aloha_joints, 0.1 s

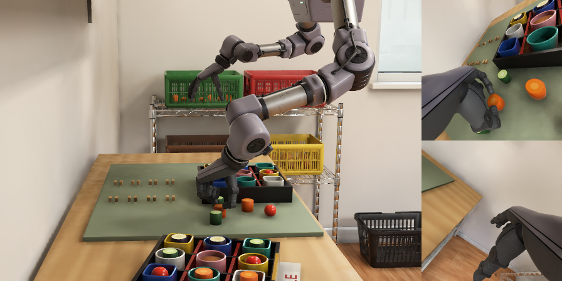R joints -35 45 130 16 -54 34, 340 -379 190, 0 0 -100, 100 0 0, 96, tips 15 -12 123, 26 105 124, 5 106 125, -16 106 122, -40 102 103. L joints -6 43 76 82 -57 -71, 370 495 35, 0 0 -100, -70 71 0, 14, tips 15 -25 108, 22 -64 110, 5 -44 72, -11 -40 64, -27 -37 58. Torso joints 732. Base. Camera 490 1859 478, -7 -98 -20, -100 7 0
[-0.105, 0.756, 1.323, 1.423, -0.986, -1.243, 0.14, 0.015, -0.025, 0.108, 0.022, -0.064, 0.110, 0.005, -0.044, 0.072, -0.011, -0.040, 0.064, -0.027, -0.037, 0.058, -0.607, 0.791, 2.270, 0.278, -0.945, 0.600, 1.00, 0.015, -0.012, 0.123, 0.026, 0.105, 0.124, 0.005, 0.106, 0.125, -0.016, 0.106, 0.122, -0.040, 0.102, 0.103, 0.732, 0.000, 0.000, 0.000]

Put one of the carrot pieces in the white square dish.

[-0.109, 0.762, 1.331, 1.426, -0.985, -1.237, 0.00, 0.016, -0.031, 0.107, 0.022, -0.058, 0.107, 0.005, -0.044, 0.069, -0.011, -0.040, 0.061, -0.027, -0.037, 0.056, -0.607, 0.791, 2.270, 0.278, -0.946, 0.599, 1.00, 0.015, -0.012, 0.123, 0.026, 0.105, 0.124, 0.005, 0.106, 0.125, -0.016, 0.106, 0.122, -0.040, 0.102, 0.103, 0.732, 0.000, 0.000, 0.000]
